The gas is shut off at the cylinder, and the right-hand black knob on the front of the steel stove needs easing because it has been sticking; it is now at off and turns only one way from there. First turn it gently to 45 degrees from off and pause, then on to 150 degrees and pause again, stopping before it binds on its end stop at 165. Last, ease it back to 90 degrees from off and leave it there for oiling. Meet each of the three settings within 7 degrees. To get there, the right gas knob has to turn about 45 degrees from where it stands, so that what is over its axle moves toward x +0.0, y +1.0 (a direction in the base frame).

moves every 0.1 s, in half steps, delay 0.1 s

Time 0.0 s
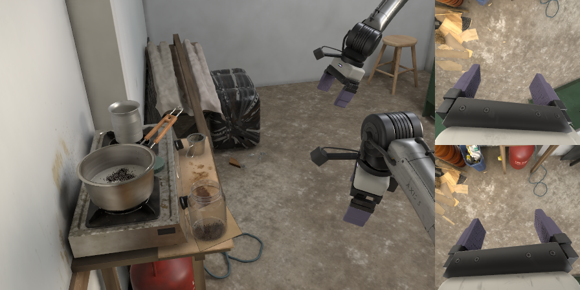C530 R575628532458591497474491596094e653546574 L560630413488596526536480591094e588610326

hold
B500498500
B500493500
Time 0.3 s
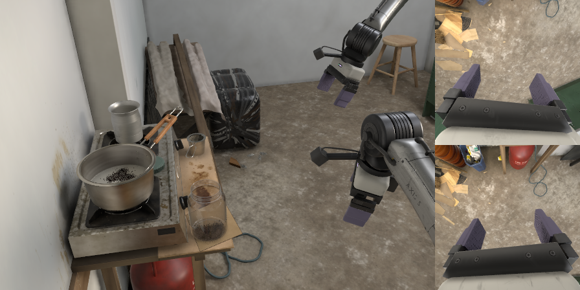C530 R575628532458590497474491596094e653546574 L560630413488596526536480591094e588610326

B500486500
B500478500
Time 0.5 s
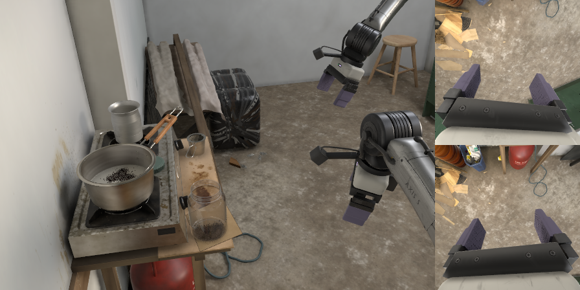C530 R575628533458590497474491596094e653546575 L560630414488596525536480591094e588610327

B500471500
B500464500
